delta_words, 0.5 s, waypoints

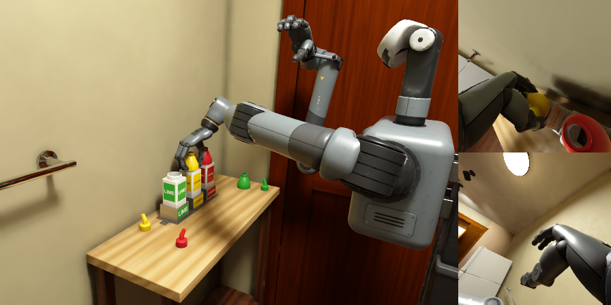R 177 -52 929, -47 32 -82, -27 -94 -21, 68, tips 17 4 124, 27 89 125, 6 89 125, -16 89 121. L -119 359 1062, 0 100 0, 86 0 51, 49, tips 16 -15 124, 27 -80 125, 6 -81 125, -15 -76 121. Base. Camera 521, 1 28 96, 100 -4 0

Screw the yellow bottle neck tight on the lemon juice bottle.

R left 1 near 1 tipaway 0 open 1t500500500i500499500m500500500r500500500 L down 2 near 3 cw 55 close 16t503477496i499515498m500509498r500503500 B500500500
